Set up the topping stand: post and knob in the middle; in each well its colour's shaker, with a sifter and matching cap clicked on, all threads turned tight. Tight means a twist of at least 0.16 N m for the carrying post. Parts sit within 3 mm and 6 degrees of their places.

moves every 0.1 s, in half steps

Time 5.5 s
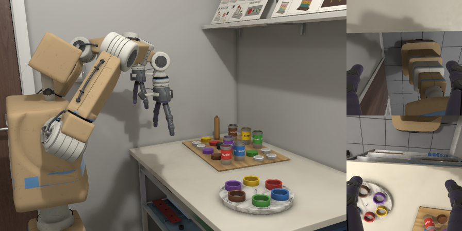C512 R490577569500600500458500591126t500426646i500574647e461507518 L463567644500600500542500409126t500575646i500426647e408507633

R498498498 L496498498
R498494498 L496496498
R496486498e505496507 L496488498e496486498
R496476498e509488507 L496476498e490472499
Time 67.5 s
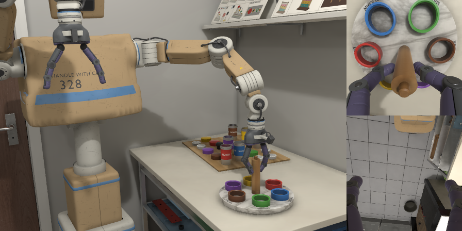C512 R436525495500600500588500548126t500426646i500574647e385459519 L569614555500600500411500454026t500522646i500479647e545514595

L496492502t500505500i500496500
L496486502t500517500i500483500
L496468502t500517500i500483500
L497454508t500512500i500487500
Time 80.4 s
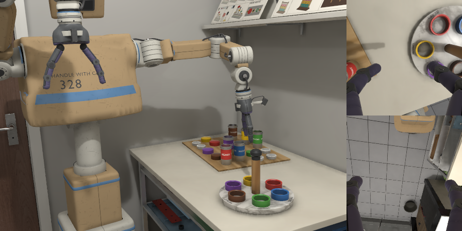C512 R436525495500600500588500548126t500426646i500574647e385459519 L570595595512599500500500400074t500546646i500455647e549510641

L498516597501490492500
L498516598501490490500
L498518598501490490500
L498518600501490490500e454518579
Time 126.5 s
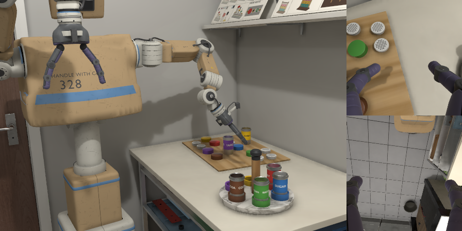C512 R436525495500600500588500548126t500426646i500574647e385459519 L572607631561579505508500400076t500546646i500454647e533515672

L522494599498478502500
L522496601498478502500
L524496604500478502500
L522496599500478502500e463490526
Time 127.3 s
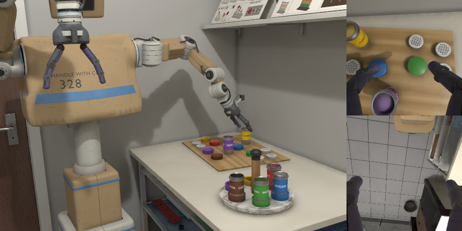C512 R436525495500600500588500548126t500426646i500574647e386459518 L583607676553581524541500409076t500546646i500454647e514510687

L522496599500478502500
L524496600500478500500
L524498602500476500500e506514497
L522500599500476502500e513522494
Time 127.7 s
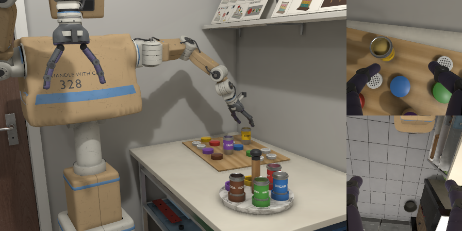C512 R436525495500600500588500548126t500426646i500574647e386459518 L589607699547582532557500418076t500546646i500454647e514511687

L521504595500478502500e519528492
L517510579500484500500e520530486
L511514556500488500500e522528485
L505508529
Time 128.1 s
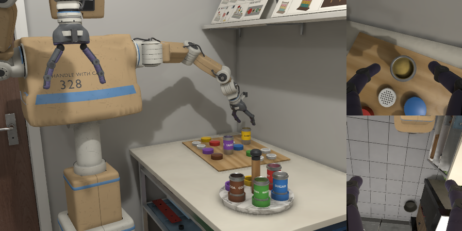C512 R436525495500600500588500548126t500426646i500574647e386460519 L592610714542583537566500425076t500546646i500454647e518517685

hold
hold
hold
hold
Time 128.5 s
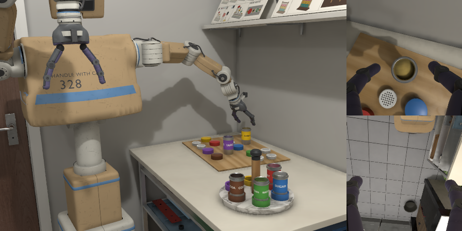C512 R435525495500600500588500548126t500426646i500574647e385459518 L592610714542583537566500425076t500546646i500454647e518517685

L498518500t500496500i500504500
L498538500
L498542502t500496500
L496538500t500496500i500504500e503542490
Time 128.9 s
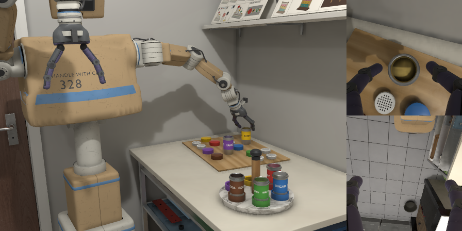C512 R436525495500600500588500548126t500426646i500574647e386460518 L593618714542583537566500425068t500542646i500458647e520522683

L496530500t500496500i500505500e497542494
L494522501t500495500
L496510500t500495500i500505500
Lt500495500i500505500
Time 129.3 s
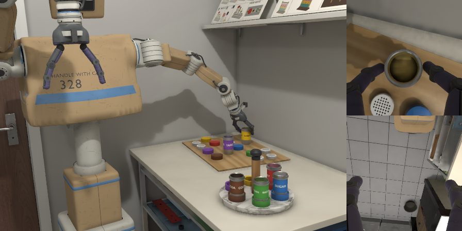C512 R436525495500600500588500548126t500426646i500574647e385460518 L593623714542583537566500425057t500537646i500463647e520528682

Lt500495500i500505500
L496496502t500495500i500505500
Lt500494500i500506500
Lt500494500i500506500
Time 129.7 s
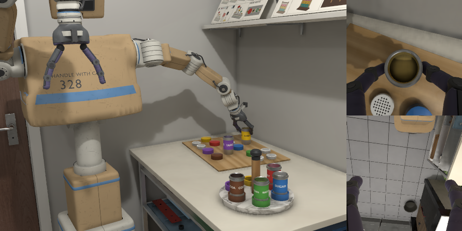C512 R436525495500600500588500548126t500426646i500574647e386460518 L592623714542583537566500425046t500531647i500468647e520528682

Lt500494499i500506499
Lt500496499
L496494500t500491497i500513496
L496478498500502500500t500487496i500520494e491494507
L495458491500504500500t500486496i500521494e478482517
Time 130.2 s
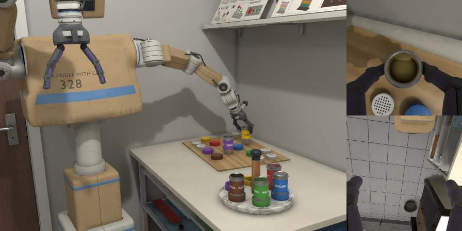C512 R436525495500600500588500548126t500426646i500574647e385459518 L592620714543583537565500424042t500529646i500470647e519527682

L488446464500514500500t500486496i500521494
L484444432500522498500
L482458413498526498500
L482476403498526500500
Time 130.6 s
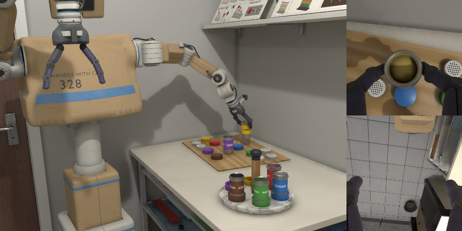C512 R435525495500600500588500548126t500426646i500574647e385459518 L590611699549582530552500415042t500528646i500470647e513518688

L480488399500526500500
L480494397500528500500
L480496399498528502500e507494495
L478496397498526502500e508504497
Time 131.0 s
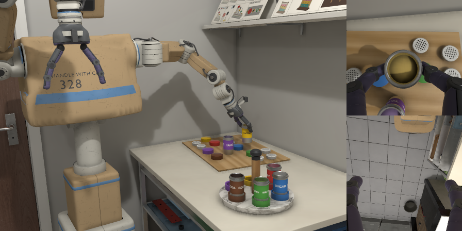C512 R436525495500600500588500548126t500426646i500574647e386459518 L586610676553582519534500406042t500528646i500470647e512515688

L478496399498526500500
L482496403498526500500
L482496401498528500500
L480496399500528500500e530506484
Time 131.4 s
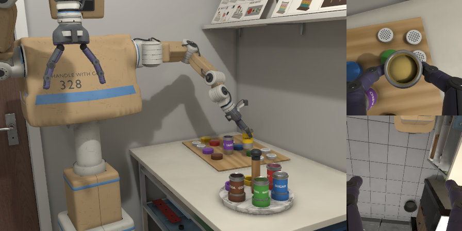C512 R436525495500600500588500548126t500426646i500574647e386460519 L582610654556582508514500401042t500528646i500470647e517515686

L480496401500526500500e533510478
L480496401500526500500e540508473
L480494401498526502500e540508469
L480494401498526502500e545504459
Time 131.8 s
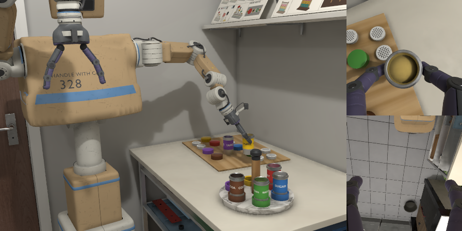C512 R436525495500600500588500548126t500426646i500574647e385459518 L579610634557582498497500400042t500528646i500470647e524517680

L482494401500526500500e550504450
L482496403500526500500e553498442
L482494399498528500500e554490434
L480496399500528500500e551498430
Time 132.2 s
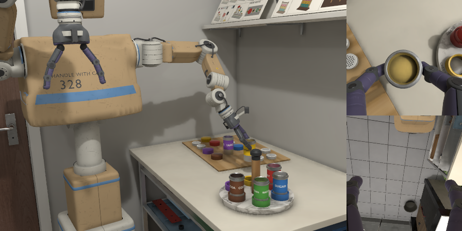C512 R436525495500600500588500548126t500426646i500574647e385459519 L575609609555582485474500403042t500528646i500470647e536516668

L480496401500526500500
L482496399498526500500
L482500403498526502500
L481502405500526502500
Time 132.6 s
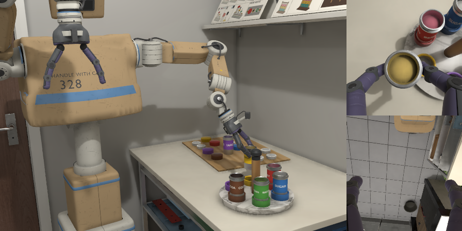C512 R436525495500600500588500548126t500426646i500574647e385459518 L571610586550583474455499410042t500528646i500470647e545518653

L483508421500520500500
L488512446500512500500
L493508475500506500500
hold
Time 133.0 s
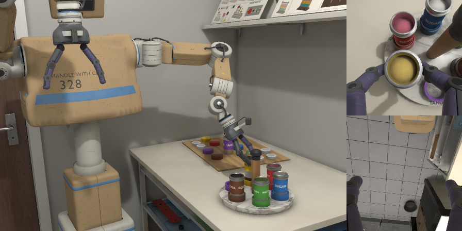C512 R436525495500600500588500548126t500426646i500574647e385459519 L569613576548583471448500414042t500528646i500470647e548519641

L496496502498502500500
hold
hold
hold
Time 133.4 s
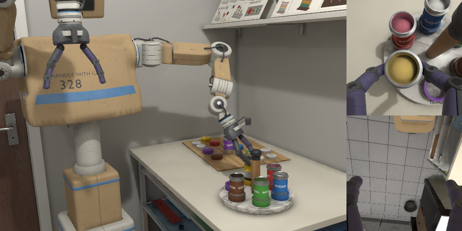C512 R436525495500600500588500548126t500426646i500574647e385459519 L569613576548583470448499415042t500528646i500470647e548519642

L500500500
L500504500500500498500
L498506502
L498506502
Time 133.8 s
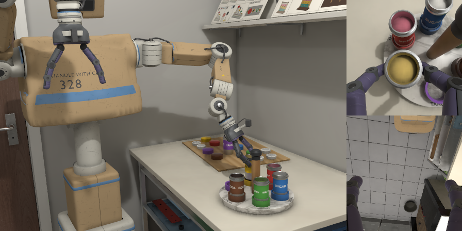C512 R436525495500600500588500548126t500426646i500574647e385459519 L570615576548582470448500415042t500528646i500470647e549520641

L498506502
L496506502
L496508502
L498508502
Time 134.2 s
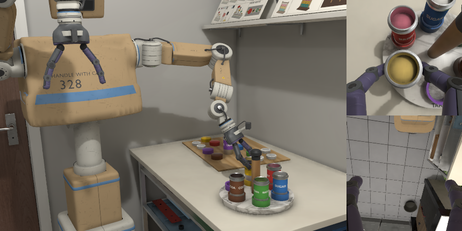C512 R436525495500600500588500548126t500426646i500574647e385459519 L569617576548582470448500415042t500528646i500470646e549521640

L498508502
L498506502
L498506502
L496508502
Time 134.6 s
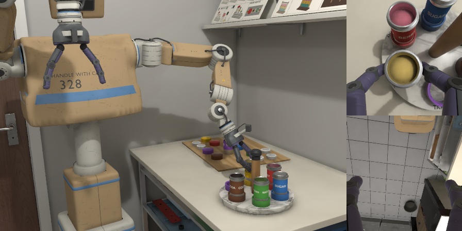C512 R436525495500600500588500548126t500426646i500574647e385459519 L570619576548582470448500415042t500528646i500470646e549522639

hold
L498498502
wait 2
Lt500492498i500513497
L498496502t500499500i500502500
L498494502t500502500i500498500
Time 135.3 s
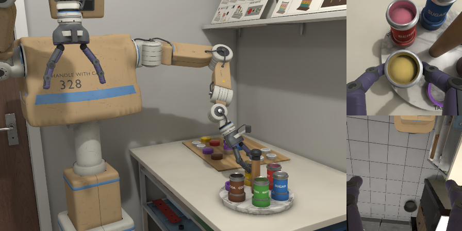C512 R436525495500600500588500548126t500426646i500574647e385459519 L569620576548582470448500415043t500529646i500470647e549522638

L498488500t500503500i500496500
L498470500t500508500i500492500
L495452505500498500500t500518500i500485500
L495446526i500488500
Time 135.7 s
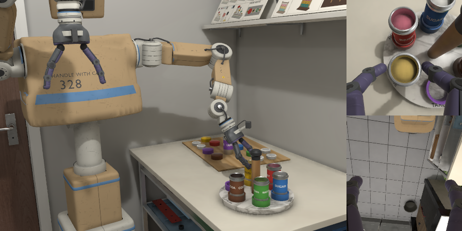C512 R436525495500600500588500548126t500426646i500574647e385459519 L569614577548582470448500414060t500539646i500462647e548520642

L494452552502494500500t500508500
L493466578503484504500
L493478594503474506500
L492488598505470509500t500499500
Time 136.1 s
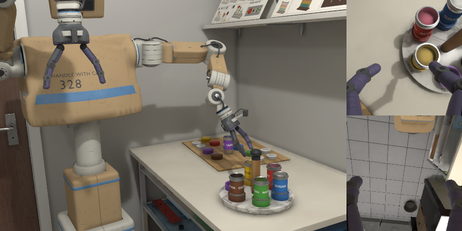C512 R436525495500600500588500548126t500426646i500574647e385459519 L568607592549584477458499409076t500547646i500455647e543517656

L492492598505468509500
L492496600503468508500
L492496602503468508500
L492496602503468508500e457494555
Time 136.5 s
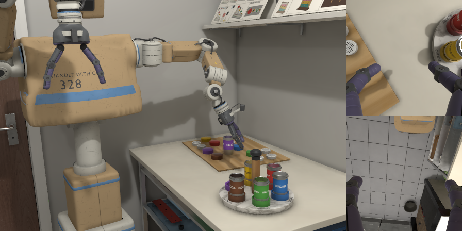C512 R436525495500600500588500548126t500426646i500574647e385459519 L567606614547588490480500402075t500546646i500455647e535514669

L492496600503470510500e453496553
L492496600501470510500e452490551
L492496602501468508500e450488546
L494496602501468508500e449490540
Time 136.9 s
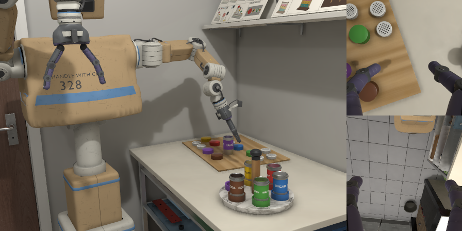C512 R436525495500600500588500548126t500426646i500574647e386460519 L566606637541591501504500400075t500546646i500455647e524512681

L492496600499470510500e453488537
L492496602499468510500e454488531
L492498600499468508500e457492525
L494502602499468508500
